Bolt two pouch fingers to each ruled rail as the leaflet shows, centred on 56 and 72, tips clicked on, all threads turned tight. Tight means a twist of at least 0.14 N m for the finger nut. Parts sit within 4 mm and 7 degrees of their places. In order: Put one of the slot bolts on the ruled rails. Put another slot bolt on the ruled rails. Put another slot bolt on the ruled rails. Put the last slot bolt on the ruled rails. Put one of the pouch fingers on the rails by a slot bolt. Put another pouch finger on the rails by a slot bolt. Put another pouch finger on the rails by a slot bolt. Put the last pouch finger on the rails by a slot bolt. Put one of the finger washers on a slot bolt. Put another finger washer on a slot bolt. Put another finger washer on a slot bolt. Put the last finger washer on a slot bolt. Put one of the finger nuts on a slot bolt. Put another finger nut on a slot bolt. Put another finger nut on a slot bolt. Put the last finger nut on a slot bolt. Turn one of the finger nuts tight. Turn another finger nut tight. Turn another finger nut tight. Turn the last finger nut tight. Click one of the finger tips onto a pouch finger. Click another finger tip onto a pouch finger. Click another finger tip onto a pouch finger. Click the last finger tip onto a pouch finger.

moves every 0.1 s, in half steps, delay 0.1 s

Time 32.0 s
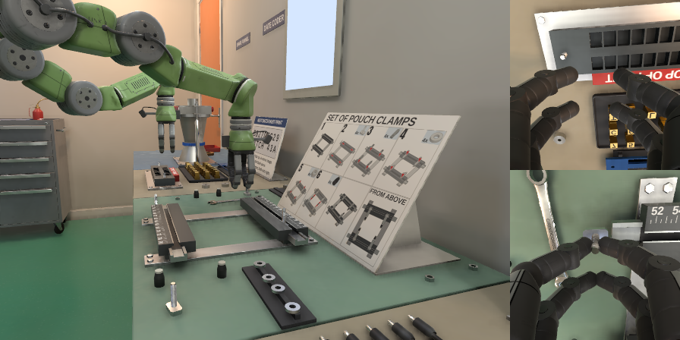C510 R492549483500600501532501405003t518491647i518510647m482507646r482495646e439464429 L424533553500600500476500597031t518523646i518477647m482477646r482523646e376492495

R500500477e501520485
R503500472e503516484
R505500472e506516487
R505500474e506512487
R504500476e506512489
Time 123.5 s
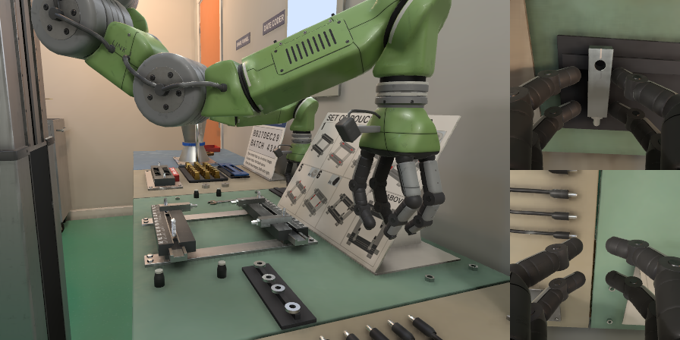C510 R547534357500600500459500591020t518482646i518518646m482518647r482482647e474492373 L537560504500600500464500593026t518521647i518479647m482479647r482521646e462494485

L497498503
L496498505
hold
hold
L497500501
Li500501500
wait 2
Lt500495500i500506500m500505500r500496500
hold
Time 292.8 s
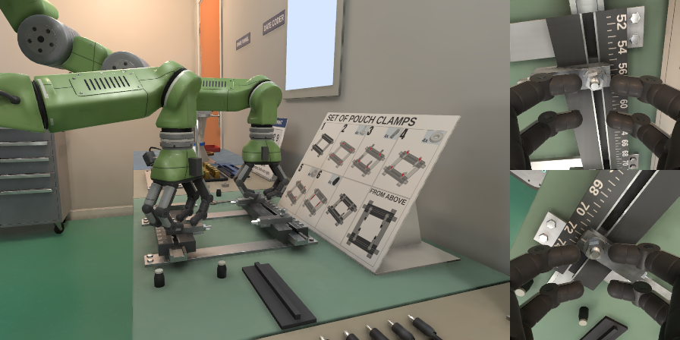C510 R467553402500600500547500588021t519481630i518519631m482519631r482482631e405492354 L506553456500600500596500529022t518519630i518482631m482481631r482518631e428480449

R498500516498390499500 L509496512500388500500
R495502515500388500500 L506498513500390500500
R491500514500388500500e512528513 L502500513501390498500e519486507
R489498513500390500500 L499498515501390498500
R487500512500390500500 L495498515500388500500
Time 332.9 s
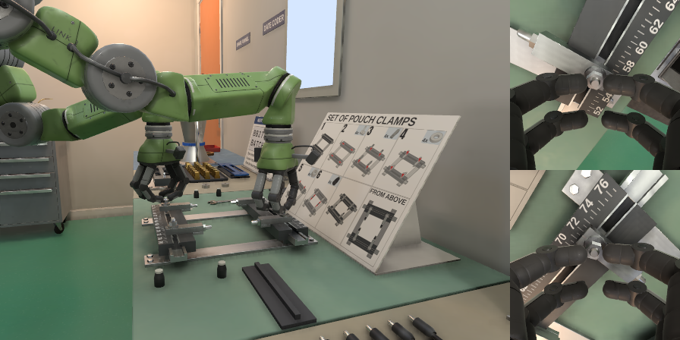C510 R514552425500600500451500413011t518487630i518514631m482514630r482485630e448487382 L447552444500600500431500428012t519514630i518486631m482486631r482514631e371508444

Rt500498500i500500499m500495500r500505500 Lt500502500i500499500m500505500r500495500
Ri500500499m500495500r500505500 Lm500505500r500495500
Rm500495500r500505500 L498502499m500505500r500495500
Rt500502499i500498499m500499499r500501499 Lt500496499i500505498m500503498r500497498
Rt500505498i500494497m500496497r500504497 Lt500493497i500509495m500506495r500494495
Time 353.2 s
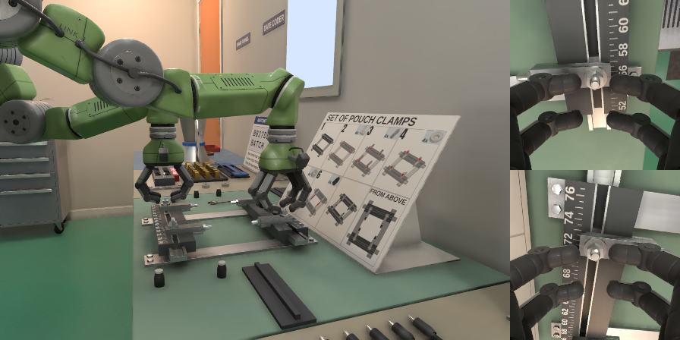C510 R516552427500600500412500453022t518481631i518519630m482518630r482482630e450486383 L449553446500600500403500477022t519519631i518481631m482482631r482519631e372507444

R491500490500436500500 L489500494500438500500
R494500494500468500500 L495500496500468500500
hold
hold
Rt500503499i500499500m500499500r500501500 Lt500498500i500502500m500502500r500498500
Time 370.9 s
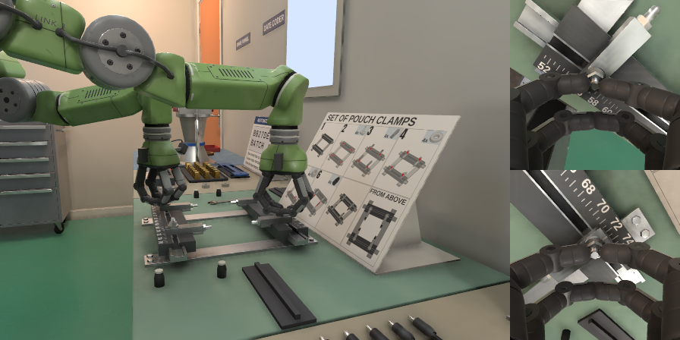C510 R516552418500600500595500469007t519489631i518512632m482505629r482495629e449479379 L448552438500600500584500446007t516510630i518488631m482495629r482505629e370495444

R494502498500510500500 L496502499500510500500i495536460
R492502497500520500500 L496504501500520500500t504478482i495536460
R492502499500528500500 L493504502500528500500i495536459
R492502499500534500500 L493504502500536500500i495536459
R491502501500538500500 L493504502499538502500t504481482i495536459
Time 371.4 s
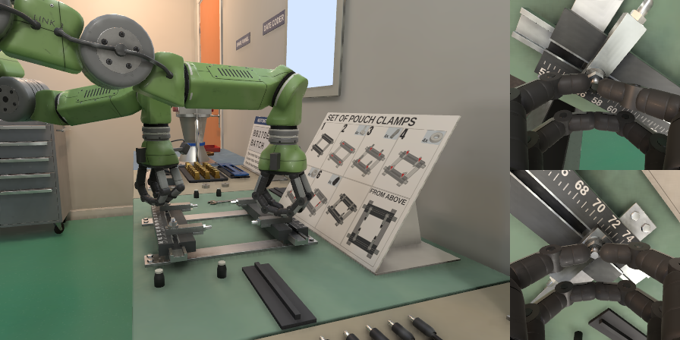C510 R516552419500600500590500455007t519489631i518512632m482505629r482495629e448479379 L448552438501600500575500434004t516509628i518488631m482495629r482505629e369494444

R491502501500540500500 L492504504499540502500t504481482i495536459
R491502501500540500500 L494504504500540500500i495536459
R491502501500540500500 L496504505500538500500i495536459
R491502501499540502500 L496504505500538500500t503479483i495536459
R491502501499538502500 L498504506500538500500i494536459
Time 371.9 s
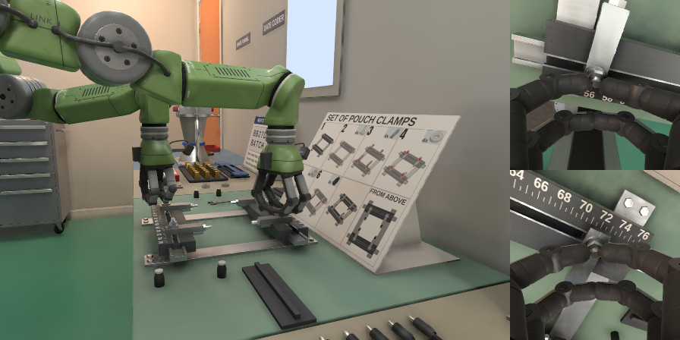C510 R515552419501600500572500431007t519489631i518512632m482505629r482495629e448478379 L446552439500600500553500415007t516511629i518488631m482495629r482505629e368493444

R493502502500532500500 L499504504500534500500i494536459
R493502502500526500500 L501502503500528500500t504478482i494535459
R494502500500518500500 L502502501502516501500i494535459
Li494535459
Li494535459
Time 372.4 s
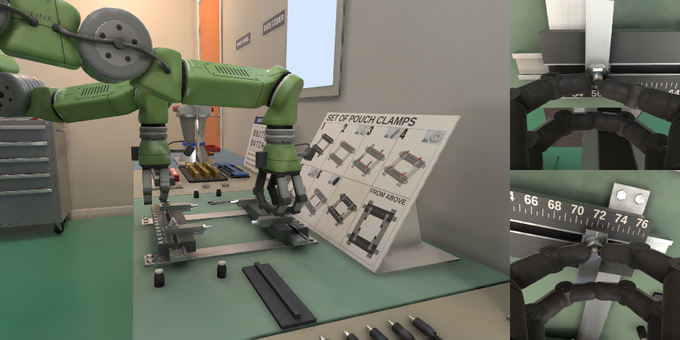C510 R514552420500600500553500415007t519489631i518512632m482505629r482495629e448476380 L445552440500600500530500405005t515510629i518489630m482495629r482505629e367492444

L505502498500502500500i494535459
Li494535459
R494502500500510500500 Li494535459
R494502500500520500500 Li494535459
R493502502499530502500 Li494535459
R492502504499538502500 Lt505479483i493535459
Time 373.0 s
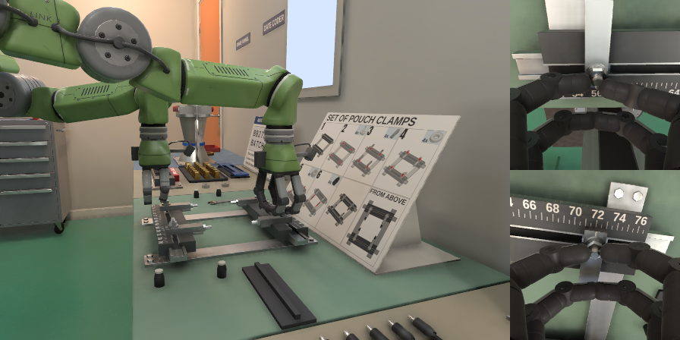C510 R514552420501600500548500412007t519489631i518512632m482505629r482495629e448476380 L445552440500600500530500405005t515510629i518489630m482495629r482505629e367492444

R492502504500540500500 Li493535458
R492502504500540500500 Li493535458
R492502504500540500500e508498507 Lt504481483i493535458e517500500
R492502504500540500500t500524478i500462460 L505502498t504482483i493535458
R492502504502540501500 Li493535458
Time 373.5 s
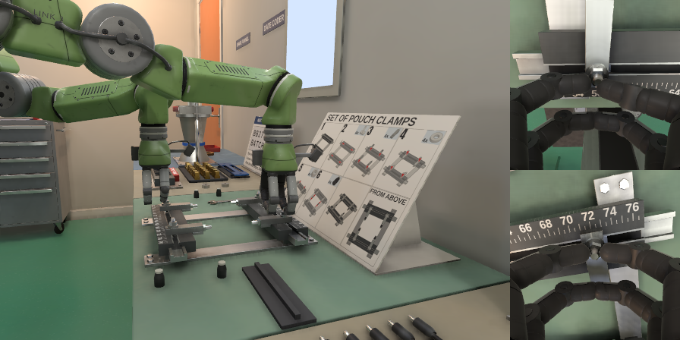C510 R514552422501600500514500401008t519489632i518512632m482505629r482495629e448475381 L445552440500600500530500404004t516509628i518489630m482495629r482505629e367492444

R492502504501538503500 Lt504481483i493535457
R492502504499534502500 Li493535459
R490504503500526500500 Li493535458
R491504501500516500500 Li493535458
Li493535458
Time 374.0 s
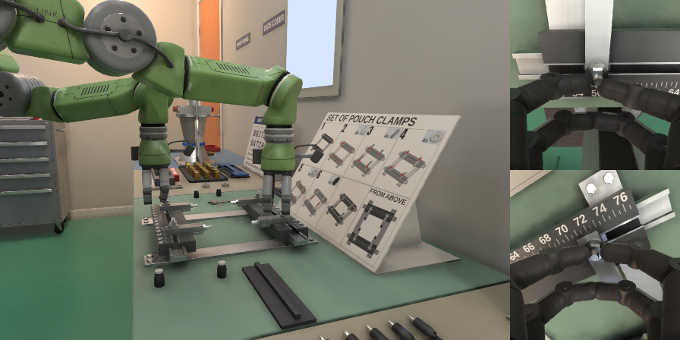C510 R514552423501600500487500401008t517488632i518512632m482505629r482495629e449473381 L445552440500600500530500405005t516510629i518489630m482495629r482505629e367492444

Li493535458
Li493535458
Rt501520483i500468471m500474478r500526477 Lt504480487i495532467m500527477r500473477
Rt500508495i500486493m500489494r500511494 Lt501493496i498513492m500511494r500489494
Rt500499500i500500501m500499500r500501500 Lt499500499i500501500m500501500r500499500
Rt500499500i500501500m500501500r500499500 Lt497498498i500501500m500499500r500501500
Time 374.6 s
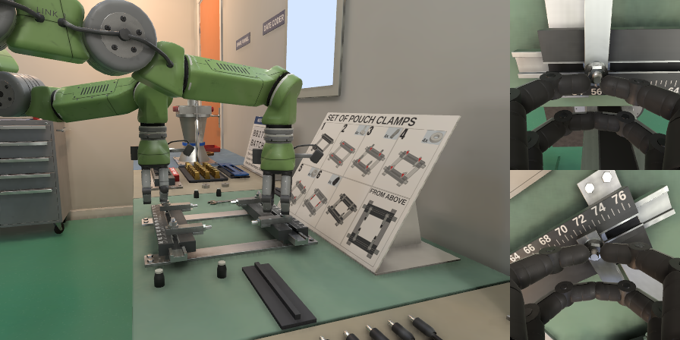C510 R514551423500600500486500401008t518488632i518512632m482505629r482495629e449473381 L445552440500600500530500404007t517511632i518488631m482495629r482505629e367492444

Rt500498499i500503500m500502499r500499499 Lt499498500i500501500m500500499r500500499
Rt500497500i500503500m500502499r500498499 Lt500499501i500501500m500501499
R496500499t500494500i500506500m500505500r500494500 Lt501505503i500498500m500498500r500502500
R498498499t500491500i500509499m500511501r500488501 Lt501509503i500497500m500497500r500503500
Rt501490499i500511498m500515501r500485501 Lt501509502i500497499
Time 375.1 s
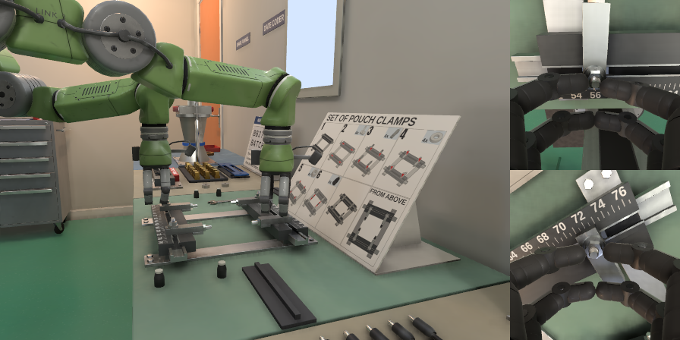C510 R513552423500600500485500401015t518484632i518515633m482509629r482491629e448474381 L446552440500600500529500404009t515512632i518487631m482493630r482507630e368492444

Rt501494499i500506498m500512501
Lt501505500i500496500m500495500r500505500
Lt501509501i500492500m500489500r500510500
Rt500501500 Lt502510500m500487501r500514500
Lt502508498m500490501
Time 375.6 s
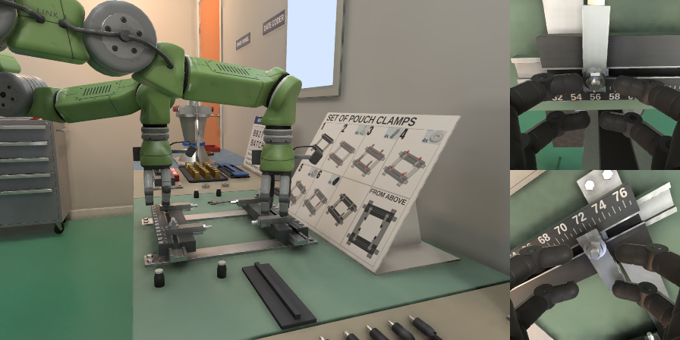C510 R513552423500600500485500401033t519475631i518524630m482523630r482477630e448473381 L446553440500600500529500404027t517524634i518481631m482486630r482513630e368492444

hold
Lt500500497m500497500
Lt500498498
Lt500496499
Lt500496500
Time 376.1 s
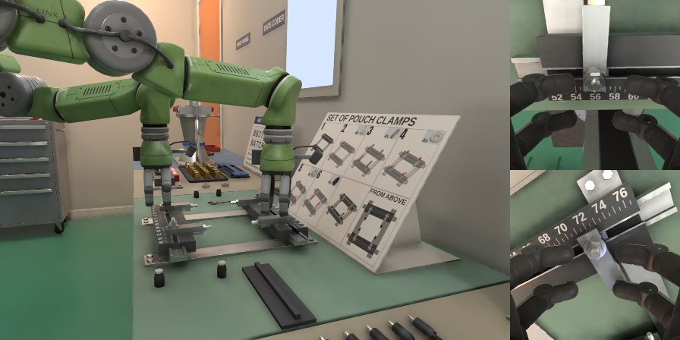C510 R513552423500600500485500401032t519476631i518524630m482523630r482476630e448473381 L446553440500600500529500404038t518530631i518476630m482476630r482524630e368492444

Lt500496500
Lt500496500
hold
hold
hold
hold
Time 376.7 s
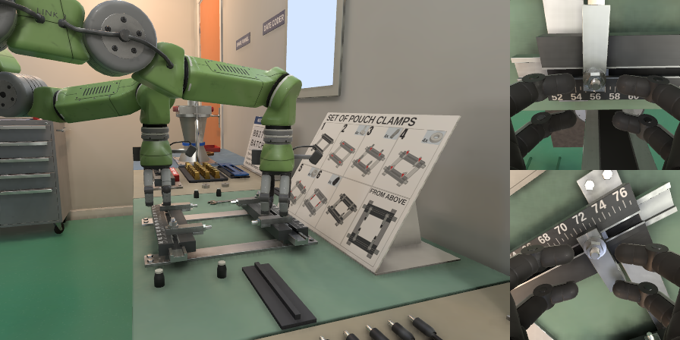C510 R513552423500600500485500401032t519476631i518524630m482523630r482476630e448473381 L446553440500600500529500404032t518524631i518476630m482476630r482524630e368492444

hold
R496500494500480500500t500505500i500495500m500495500r500505500
R496500492500460500500
R497502490500450500500t500502500i500498500m500499500r500502500
R497502490500452500500t500505497i500492496m500492496r500508496
R496500492500470500500t500499500i500499500m500499500r500501500
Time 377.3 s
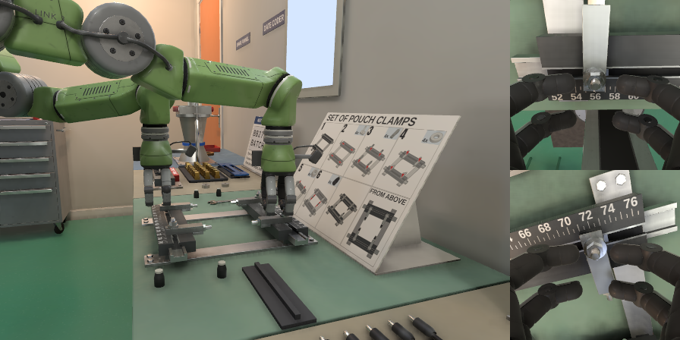C510 R513552422500600500508500400024t519480631i518520630m482520630r482480630e448474381 L446553440500600500529500404032t518524631i518476630m482476630r482524630e368492444

Rt500501499i500495498m500495498r500505498
Rt500507497i500488495m500488495r500512495
Rt500500501i500502502m500502502r500498502
Rt500500502i500502503m500502503r500498503
R498502499t500502503i500504504m500499504r500501504
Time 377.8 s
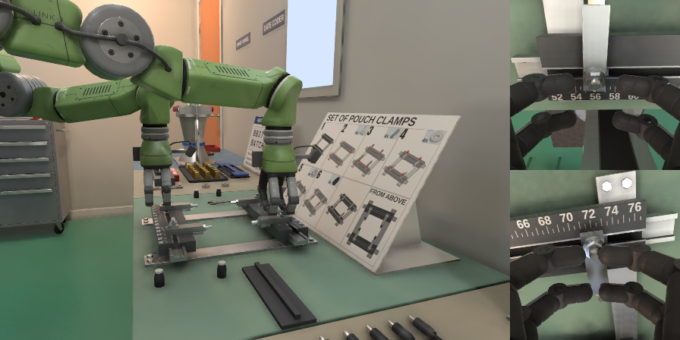C510 R513552421500600500522500402009t519486628i518511627m482511627r482490627e448475380 L446553440500600500529500404032t518524631i518476630m482476630r482524630e368492444

Ri500501501m500496501r500504501
Rt500506500m500495500r500505500
Rt500505500m500495500r500505500
Rt500500499m500495500r500505500
Rt500499499m500495500r500505500
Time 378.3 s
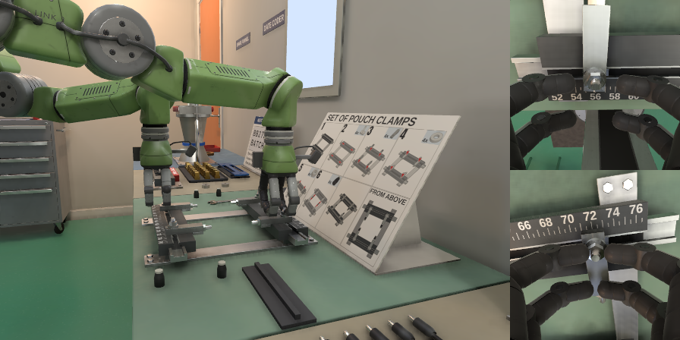C510 R514553422500600500521500402011t519488631i518515631m482510631r482491631e448475381 L446553440500600500529500404032t518524631i518476630m482476630r482524630e368492444

Rt500503498i500496498m500497498r500504498
Rt500512493i500483490m500485489r500515489
R497498497t500514492i500481488m500483486r500517486
Rt500512493i500485492m500485490r500515490
Ri500484491m500484489r500515489
Rt500513492i500483490r500516489
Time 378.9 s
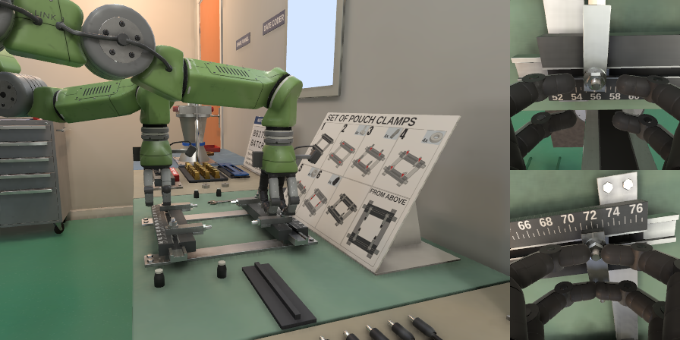C510 R514552422500600500522500402007t519489631i518513630m482506629r482494630e448475381 L446553440500600500529500404032t518524631i518476630m482476630r482524630e368492444

Rt500513491i500482489m500483488r500517488
hold
Rt499514490i500481488m500482488r500517487
hold
Rt500515489i500480486m500481486r500519486
hold
Rt501516488i500478485m500480485r500520484
R497500497
Rt499517488i500477484m500479484r500521484
Rt499517487i500476483m500478483r500522483
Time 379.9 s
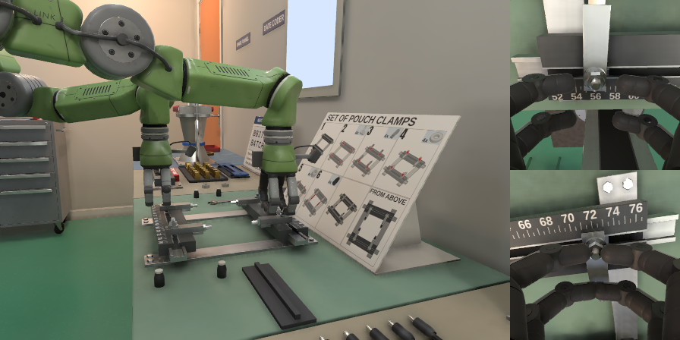C510 R513552422500600500522500402007t519490631i518513630m482505629r482495629e448475381 L446553440500600500529500404032t518524631i518476630m482476630r482524630e368492444

hold
Rt500518486i500475482m500477482r500523481
hold
Rt500519485i500474480m500476480r500524480
hold
Rt501520484i500473479m500475479r500525478
R495500496
Ri500472478m500474478r500526478
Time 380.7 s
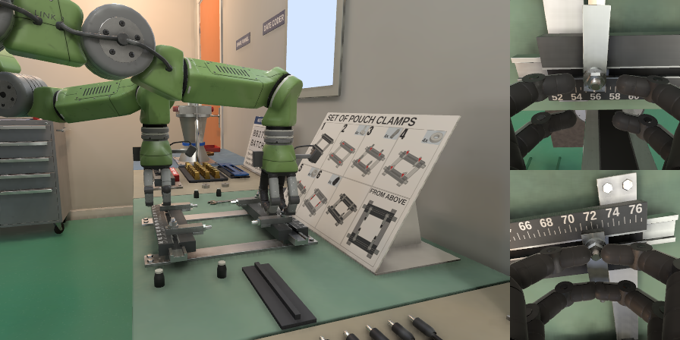C510 R514552422500600500521500402007t518490631i518513630m482505629r482495629e448475381 L446553440500600500529500404032t518524631i518476630m482476630r482524630e368492444

Rt499521483i500471477m500474477r500527476
hold
R497500497500508500500t499522482i500470475m500473475r500528475
R494500498500516500500
R494500500500524500500t502523481i500469474m500472474r500529474
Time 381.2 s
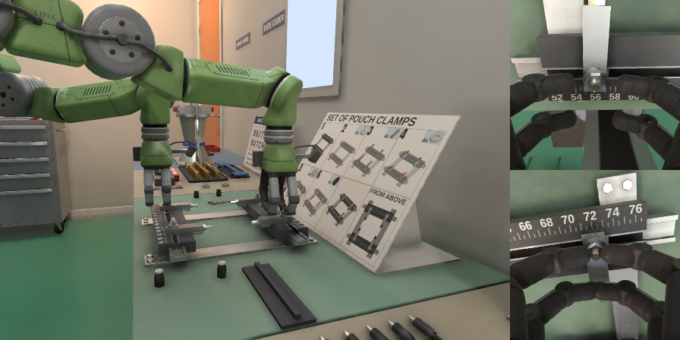C510 R514552422500600500520500402008t517489631i518513630m482505629r482495629e448475381 L446553440500600500529500404032t518524631i518476630m482476630r482524630e368492444

R494500500500528500500
R496500501500532500500t502524479i499468472m500471472r500529472
R497500501500534500500
R497500501500534500500i500467471m500470471r500530471
R497500501500532500500
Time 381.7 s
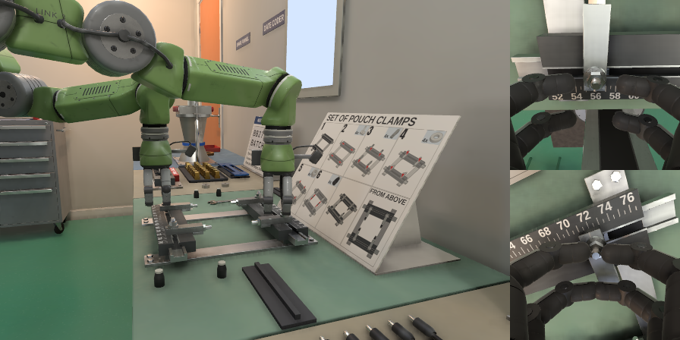C510 R513552423500600500499500400008t520489631i518513630m482505629r482495629e448473381 L446553440500600500529500404032t518524631i518476630m482476630r482524630e368492444

R497500501500528500500t498525479i500466469m500469470r500531469
R498500499500524500500
Rt498526478i500466468m500468469r500532468
hold
R492502497500502500500
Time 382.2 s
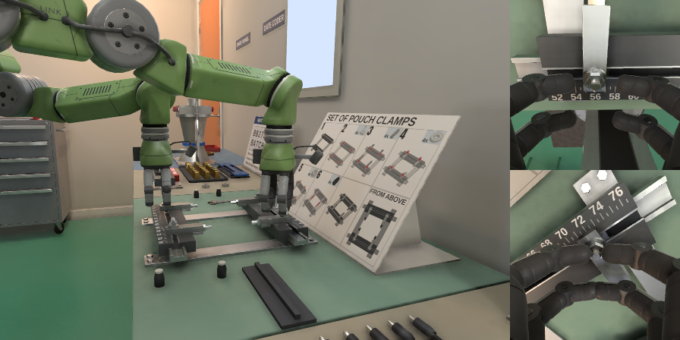C510 R514552424500600500475500403008t518490631i518513631m482505629r482495629e449472382 L446553440500600500529500404032t518524631i518476630m482476630r482524630e368492444

R492502497
Rt503526477i500465467m500469468
R494498498
hold
hold
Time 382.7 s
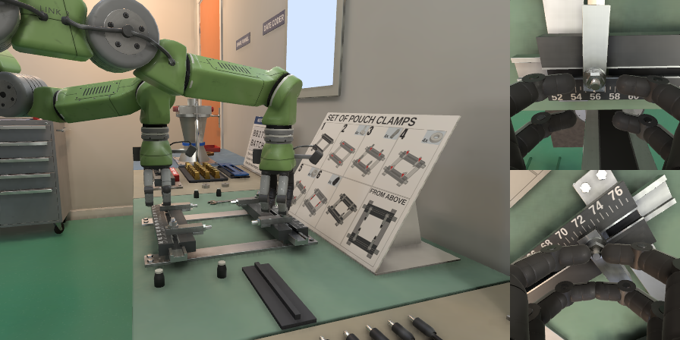C510 R514552424500600500474500403008t518490631i518513631m482505629r482495629e449472382 L446553440500600500529500404032t518524631i518476630m482476630r482524630e368492444

hold
R497498497500500500500
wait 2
Rm500470468r500531468
Rt498525479i500466469m500471470r500529469
R497500497t499513491i500480487m500485487r500516487
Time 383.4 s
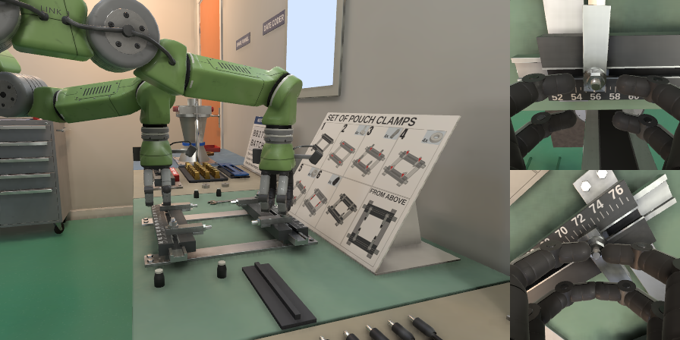C510 R514552424500600500475500403008t520490631i518513630m482505629r482495629e449472382 L446553440500600500529500404032t518524631i518476630m482476630r482524630e368492444

R495502496t501500500i500499500m500502500r500498500
R496504494500502500500t501498500i500501500m500504500r500496500e506508502
Rt500497500i500502500m500505501r500495501
Ri500503500m500504500r500496500
Rt500496502i500504500m500504500r500496500
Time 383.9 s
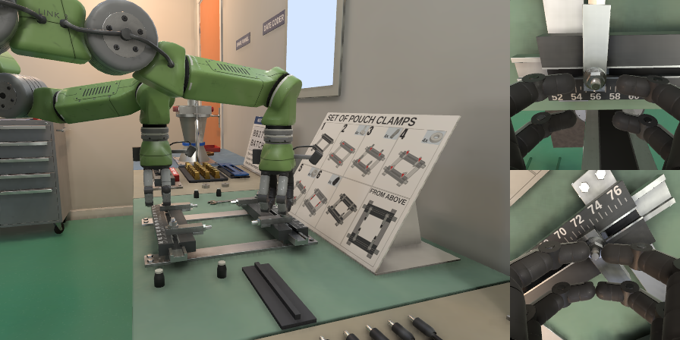C510 R514552423500600500474500403009t520488631i518514631m482508629r482492629e449473382 L446553440500600500529500404032t518524631i518476630m482476630r482524630e368492444

Rt500487502i500509500m500513501r500487501
Rt499482500i500509500m500515501r500485501
Rt498489498m500512501
Rt499498498i500503500
Rt499504499r500498500
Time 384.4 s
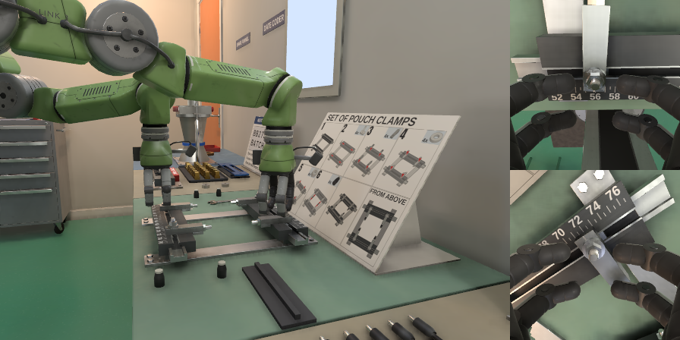C510 R514552423500600500474500403034t520473633i518522631m482522630r482478630e449473382 L446553440500600500529500404032t518524631i518476630m482476630r482524630e368492444

Rt500504499
Rm500499500
Rt500501500r500501500
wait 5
Rt500503500i500496500m500497500r500503500
Rt500504500i500495500m500495500r500505500
Rt500504500i500495500
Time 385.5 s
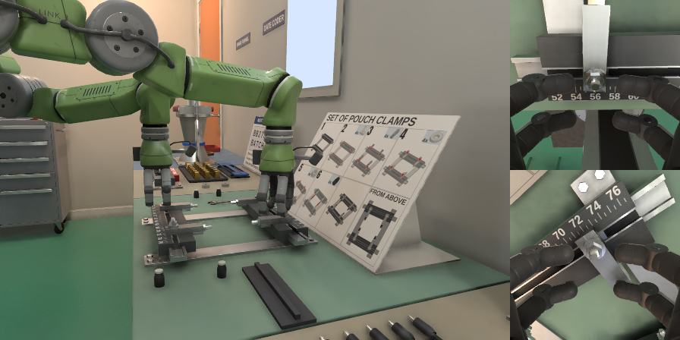C510 R514552423500600500474500403032t518476631i518524631m482524630r482476630e449473382 L446553440500600500529500404032t518524631i518476630m482476630r482524630e368492444

R496500499500498500500t500499500i500499500m500499500r500501500
Rt500504498i500491496m500492497r500508497
Rt500501500i500499500m500499500r500501500e506508502
Rt500503498i500494498m500495498r500505498
Rt500500501i500503502m500502502r500498502
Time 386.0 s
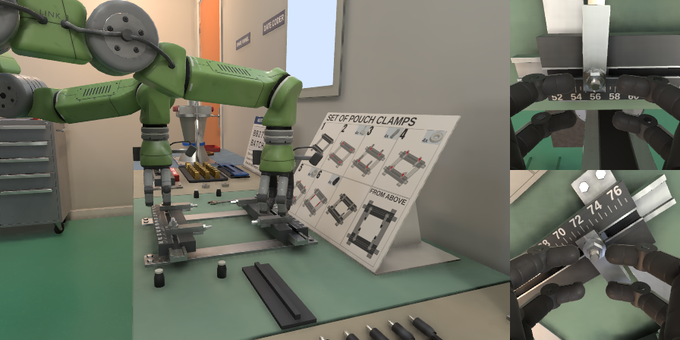C510 R514552423500600500475500403018t518481630i518515629m482516629r482484629e449474382 L446553440500600500529500404032t518524631i518476630m482476630r482524630e368492444

Rt500501500i500499501m500499501r500501501
R496500499t500504501i500497501m500497501r500503501
R496500499501502498500t500505500r500504500
Rt500505500i500495500m500496500r500505500
Rt500504500i500495500m500496500r500505500
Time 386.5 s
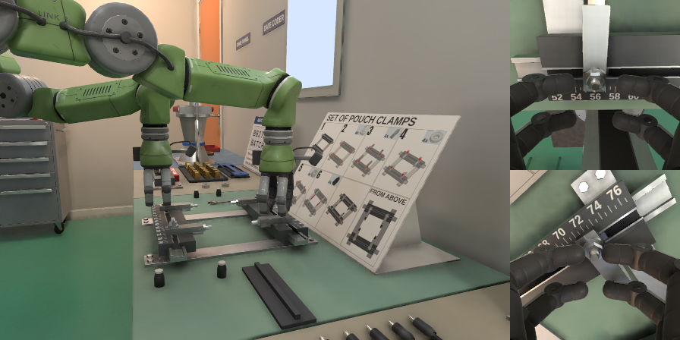C510 R514553423500600500475500403012t518485630i518513630m482514630r482486630e449474382 L446553440500600500529500404032t518524631i518476630m482476630r482524630e368492444

Rt500503500i500501500m500496500r500505500
Rt500498500m500496500r500505500
Ri500501499m500496500r500505500
Rm500496500r500505500
R496498499m500496500
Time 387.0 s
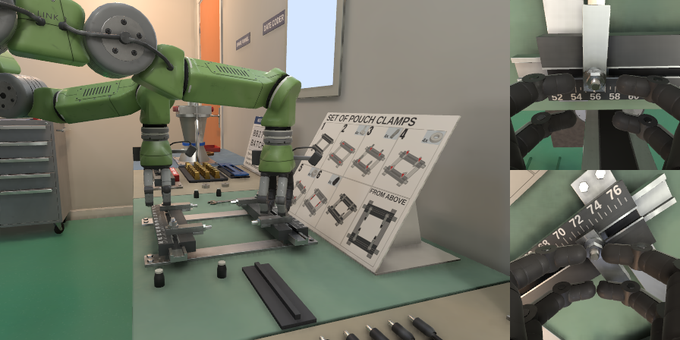C510 R514553423500600500474500403012t518486630i518513630m482508630r482493630e448474382 L446553440500600500529500404032t518524631i518476630m482476630r482524630e368492444

Rt500506497i500492496m500493496r500507495
Rt500517490i500477485m500479484r500521483
Rt500520487i500473479m500474477r500526476
R496498499i500473479
Rt500520486i500471477m500474478r500526478
Ri500470476m500473478
Rt500520485i500469475m500472477r500527477
R497500497t500520484i500469474m500472476r500528476
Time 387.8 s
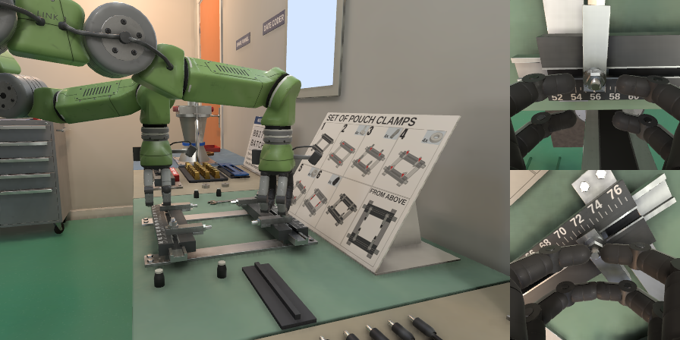C510 R514552424500600500474500403007t519489630i518512631m482506629r482496629e448474382 L446553440500600500529500404032t518524631i518476630m482476630r482524630e368492444

Ri500468473m500472475r500528475
Rt499517488i500474481m500477482r500523482
Rt499506497i500490495m500491495r500509495
Rt500499500i500501500m500499500r500500501
Rm500501500r500499500
Rt500498499i500503500m500501499r500498499
Rt500497500i500504500m500502499r500498499
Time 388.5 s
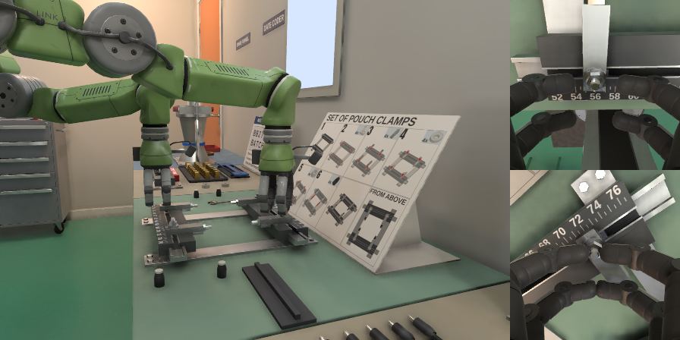C510 R514552423501600500474500403008t519488630i518512631m482507631r482494631e448474382 L446553440500600500529500404032t518524631i518476630m482476630r482524630e368492444

Rt500494500i500506500m500506499r500494499
Rt500490501i500510500m500513501r500486501
Rt500490501i500510500m500514501r500484501
Rt500494500i500506500m500511501
hold
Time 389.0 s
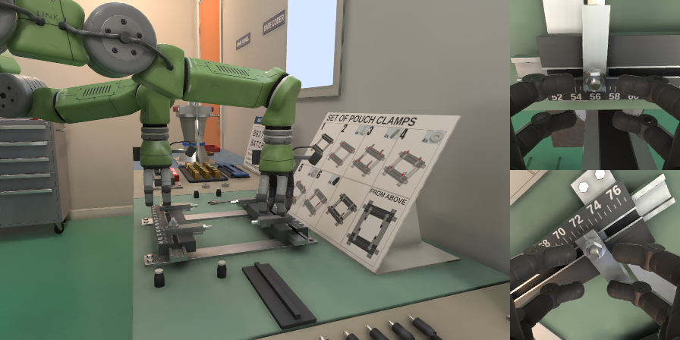C510 R514552423500600500474500403031t519477631i518523631m482520631r482480631e448474382 L446553440500600500529500404032t518524631i518476630m482476630r482524630e368492444

hold
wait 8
Rt500506500i500495500m500495500r500505500
hold
Rt500501500i500499500m500499500r500501500
Rt500505498i500491496m500491496r500508496
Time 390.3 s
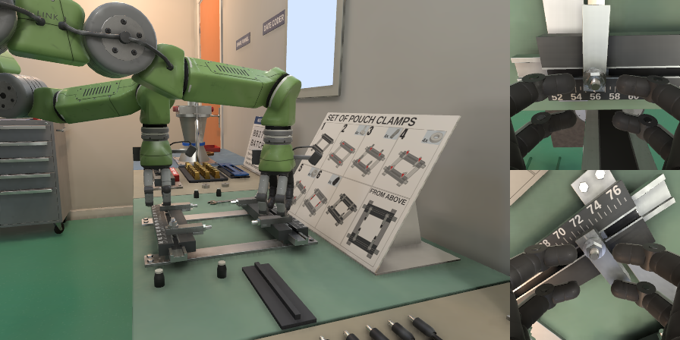C510 R514552423500600500474500403025t519480630i518521631m482521631r482479631e448474382 L446553440500600500529500404032t518524631i518476630m482476630r482524630e368492444

R497500497t500499500i500498500m500498500r500502500
Rt500502499i500494498m500494498r500506498
R496500499t500507496i500488494m500488494r500513494
R496500499t500500501i500502501m500502501r500498501
hold
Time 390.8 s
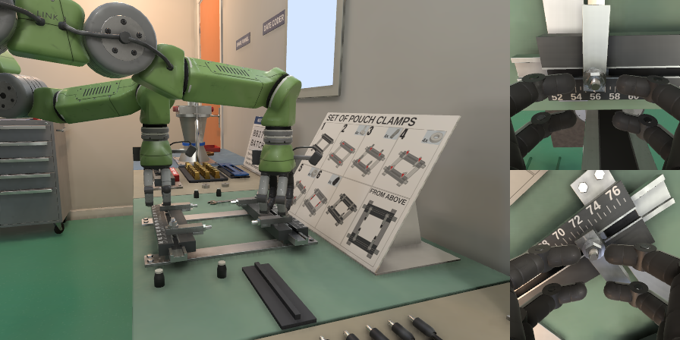C510 R514552423500600500474500403014t519483629i518513628m482513628r482487628e448474382 L446553440500600500529500404032t518524631i518476630m482476630r482524630e368492444

Ri500509504
Rt500504501i500497502m500497502r500503502
R496500499t500506500i500496501m500496501r500504501
Rt500507500i500495500m500495500r500505500
Rt500505500i500494500m500494500r500505500
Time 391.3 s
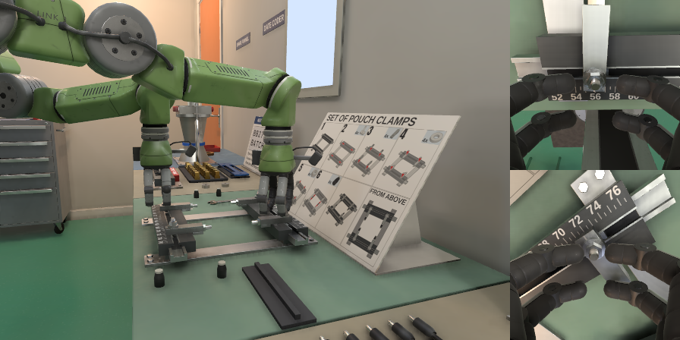C510 R514552423500600500474500403016t519484631i518516631m482515631r482484631e448474382 L446553440500600500529500404032t518524631i518476630m482476630r482524630e368492444

R496500499t500499500i500494500r500505500
Ri500499500m500495500r500505500
R496500499i500500499m500494500r500505500
Rt500500499i500498499m500498500r500503500
Rt500511493i500483489m500486489r500514490
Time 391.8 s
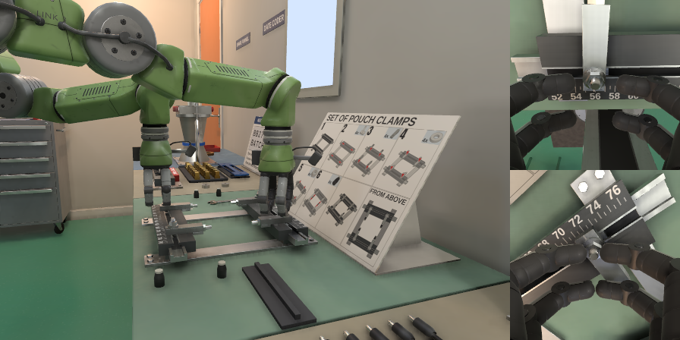C510 R514552423501600500474500403010t519486631i518512631m482507631r482492631e448474382 L446553440500600500529500404032t518524631i518476630m482476630r482524630e368492444

Rt500508496i500486493m500490493r500510493
R496498499t500505498i500489494m500493495r500507495
Rt500506498i500488494
Rt500507497i500487493m500492495r500508495
Rm500491494r500509494
Rt500507496i500485492m500490494r500510494
hold
Rt499508495i500484490m500488493r500511493
hold
Rt500510494i500482489m500487491r500513492
hold
Ri500481487m500486490r500514490
Rt500511493i500480487m500485490r500515490
Ri500479486m500484489r500516489
hold
